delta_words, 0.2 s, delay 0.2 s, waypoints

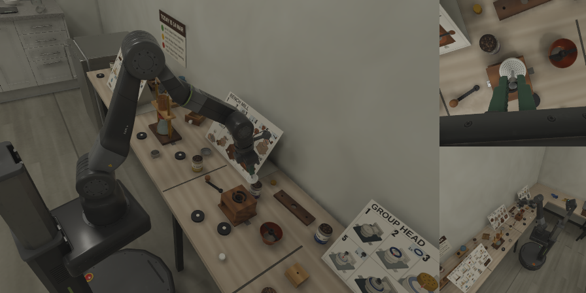R 169 731 749, 30 95 8, 36 -4 -93, 12. Base. Camera 982, 4 64 77, 100 -7 0

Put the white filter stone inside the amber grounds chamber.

R left 77 up 11 away 66 tipaway 1 ccw 5 close 12 B500501500
